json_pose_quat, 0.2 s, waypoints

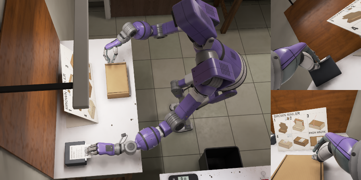R 591 -73 141, 11 63 -77, 99 -16 0, 8, tips 15 35 125, 21 58 125, 4 58 126, -12 59 122. L 728 456 83, 82 1 -57, -57 -1 -82, 2, tips 15 -37 125, 24 -54 126, 7 -54 126, -10 -40 66. Base. Camera 555 836 1614, -6 -43 -90, -100 8 3
{"right": {"position": [0.591, -0.073, 0.141], "rotation": [0.221, -0.717, -0.607, -0.260], "gripper": 0.008, "thumb": [0.015, 0.035, 0.125], "index": [0.021, 0.058, 0.125], "middle": [0.004, 0.058, 0.126], "ring": [-0.012, 0.059, 0.122]}, "left": {"position": [0.728, 0.456, 0.083], "rotation": [0.328, -0.633, 0.622, -0.324], "gripper": 0.002, "thumb": [0.015, -0.037, 0.125], "index": [0.024, -0.054, 0.126], "middle": [0.007, -0.054, 0.126], "ring": [-0.010, -0.040, 0.066]}, "base": [0.000, 0.000, 0.000]}

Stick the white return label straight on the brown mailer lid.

{"right": {"position": [0.590, -0.073, 0.141], "rotation": [0.218, -0.717, -0.608, -0.262], "index": [0.021, 0.058, 0.126], "ring": [-0.012, 0.061, 0.122]}, "left": {"position": [0.727, 0.456, 0.082], "rotation": [0.324, -0.632, 0.626, -0.323], "gripper": 0.000, "thumb": [0.016, -0.045, 0.122], "index": [0.023, -0.049, 0.124], "middle": [0.006, -0.051, 0.124], "ring": [-0.010, -0.040, 0.065]}}
